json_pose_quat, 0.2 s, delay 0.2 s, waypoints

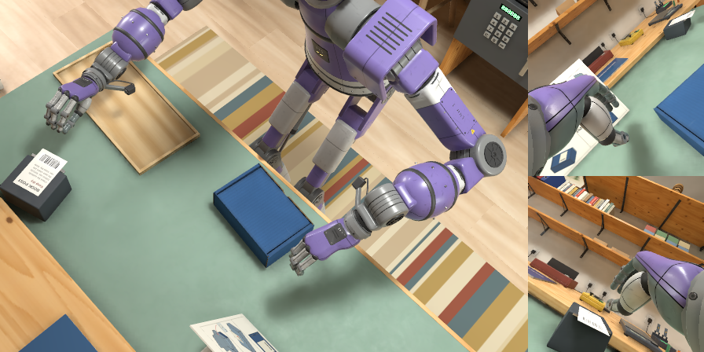R 606 -314 885, 84 27 -47, 45 14 88, 20, tips 15 30 124, 21 64 125, 4 65 125, -13 65 122. L 418 333 907, 19 -7 -98, -92 33 -20, 51, tips 15 -14 125, 21 -80 125, 4 -80 125, -13 -81 121. Base. Camera 920 568 2167, -39 -31 -87, -71 70 7
{"right": {"position": [0.606, -0.314, 0.885], "rotation": [0.304, 0.509, 0.689, 0.417], "gripper": 0.020, "thumb": [0.015, 0.030, 0.124], "index": [0.021, 0.064, 0.125], "middle": [0.004, 0.065, 0.125], "ring": [-0.013, 0.065, 0.122]}, "left": {"position": [0.418, 0.333, 0.907], "rotation": [0.059, -0.572, 0.814, -0.084], "gripper": 0.051, "thumb": [0.015, -0.014, 0.125], "index": [0.021, -0.080, 0.125], "middle": [0.004, -0.080, 0.125], "ring": [-0.013, -0.081, 0.121]}, "base": [0.000, 0.000, 0.000]}

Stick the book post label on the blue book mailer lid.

{"right": {"position": [0.609, -0.312, 0.845], "rotation": [0.305, 0.510, 0.688, 0.416], "gripper": 0.019, "thumb": [0.015, 0.029, 0.124], "index": [0.021, 0.064, 0.126], "middle": [0.004, 0.064, 0.125]}, "left": {"gripper": 0.052, "thumb": [0.015, -0.013, 0.125]}}
